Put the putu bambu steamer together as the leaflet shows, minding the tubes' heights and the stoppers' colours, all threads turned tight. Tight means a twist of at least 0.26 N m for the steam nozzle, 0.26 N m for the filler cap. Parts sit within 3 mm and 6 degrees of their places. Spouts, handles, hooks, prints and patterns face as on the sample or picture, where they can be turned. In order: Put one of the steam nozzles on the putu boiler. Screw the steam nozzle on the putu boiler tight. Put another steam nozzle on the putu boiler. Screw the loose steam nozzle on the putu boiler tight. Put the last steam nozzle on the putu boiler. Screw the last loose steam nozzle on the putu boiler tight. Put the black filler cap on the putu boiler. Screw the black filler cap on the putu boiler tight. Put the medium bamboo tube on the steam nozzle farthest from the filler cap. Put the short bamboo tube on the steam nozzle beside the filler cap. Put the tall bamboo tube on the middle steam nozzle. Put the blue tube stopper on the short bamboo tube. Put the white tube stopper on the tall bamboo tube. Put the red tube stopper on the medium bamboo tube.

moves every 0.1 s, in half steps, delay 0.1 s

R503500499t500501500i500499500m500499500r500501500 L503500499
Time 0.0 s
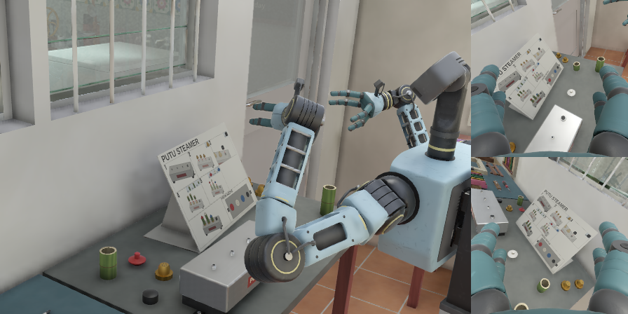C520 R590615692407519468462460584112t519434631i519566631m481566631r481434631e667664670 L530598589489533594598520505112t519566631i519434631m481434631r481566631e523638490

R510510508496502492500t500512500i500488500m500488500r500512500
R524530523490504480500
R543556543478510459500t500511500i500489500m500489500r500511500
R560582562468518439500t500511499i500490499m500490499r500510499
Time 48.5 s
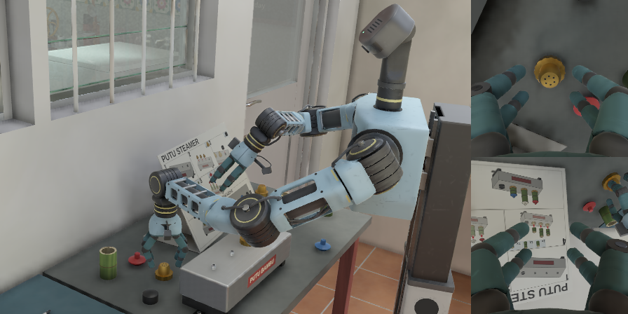C520 R496658633443582500475482405046t519469631i519531631m481531631r481469631e568628697 L462700584500600500401500483050t519532631i519466631m481466631r481533631e517639532

L503534499t500495500i500505500m500505500r500495500
L503520497t500495500i500505500m500505500r500495500
L503510499t500495500i500506500m500506500r500495500
Lt500495500i500506500m500506500r500495500
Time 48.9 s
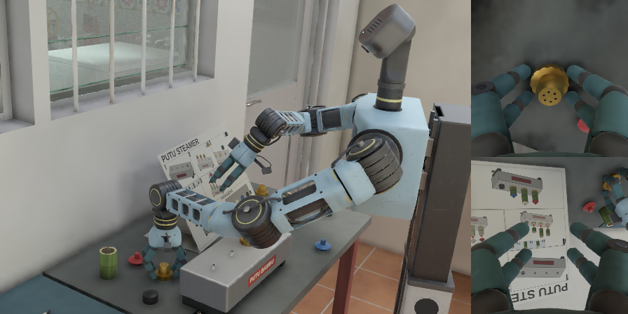C520 R496658633443582500475482405046t519469631i519531631m481531631r481469631e568628697 L462705584500600500401500483039t519527631i519471631m481471631r481529631e518640533

Lt500501500i500506500m500506500r500495500
Lt500502500i500506500m500506500r500495500
Li500501500m500501500r500495500
Lt500492498i500510497m500511497r500490497
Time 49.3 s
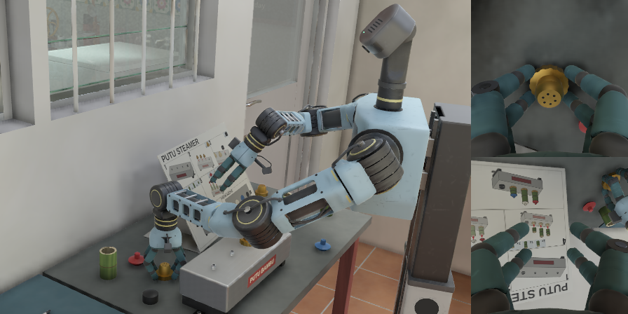C520 R497658633443582500475482405046t519469631i519531631m481531631r481469631e568628697 L462706584500600500401500483033t519526631i519476632m481475632r481524632e518640533

Lt500480493i500528488m500528488r500472488
Lt500471487i500542476m500542476r500459476
Lt500471486i500544472m500544472r500457472
L501498498m500544473r500458473
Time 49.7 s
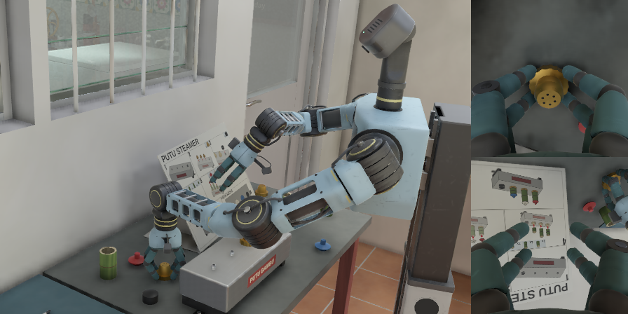C520 R496658633443582500475482405046t519469631i519531631m481531631r481469631e568628697 L462706584500600500401500483027t519521630i519478631m481477631r481521631e518641533

L501482498t499474488
L501456498i500542474r500459474
L505418497e490488484
L509380492e485480474
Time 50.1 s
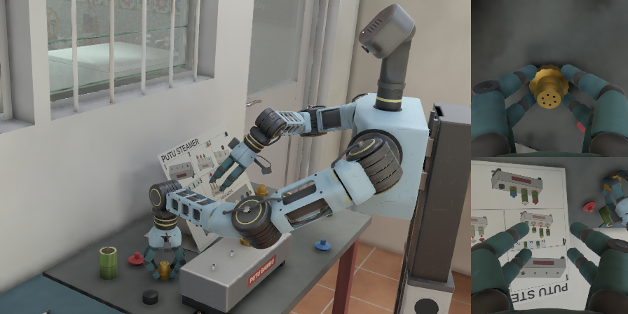C520 R496658633443582500475482405046t519469631i519531631m481531631r481469631e568628697 L462703584500600500401500483025t520520629i519479630m481478630r481521630e517640531

L520364483500492500500
L533368471500476500500
L547394461501460498500e494484441
L550420456499446497500e497480434
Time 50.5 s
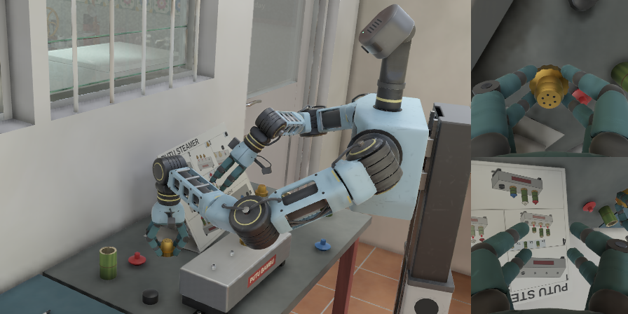C520 R496658633443582500475482405046t519469631i519531631m481531631r481469631e568628697 L464685583499600500402499479025t520520629i519479630m481478630r481521630e516638526

L553442454499438497500e498476430
L554456452499434497500e500472429
L555464453501432498500e505470428
L555470453501432498500e507466429
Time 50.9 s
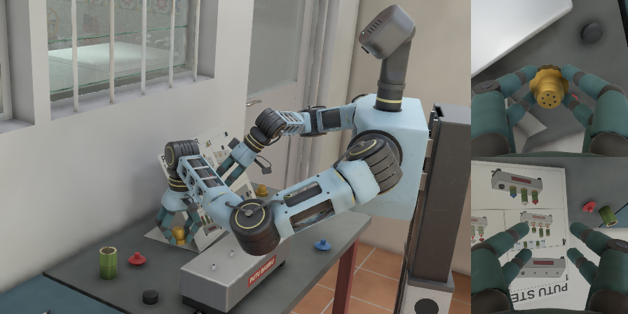C520 R496658633443582500475482405046t519469631i519531631m481531631r481469631e568628697 L472674575499600500414499450025t520520629i519479630m481478630r481521630e516635514

L555472455501432498500e508462431
L555474455501432498500e509460435
L555474455501432498500
L555474453501432498500
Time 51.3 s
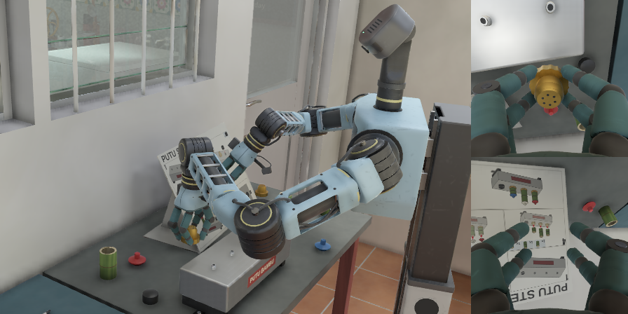C520 R496658633443582500475482405046t519469631i519531631m481531631r481469631e568628697 L480669568499600500438499422025t520520629i519479630m481478630r481521630e517629503

L556472451501432498500
L558470452501434498500
L553472454501440498500t498474488i501542473m501543473r501458473
L547476461499452497500
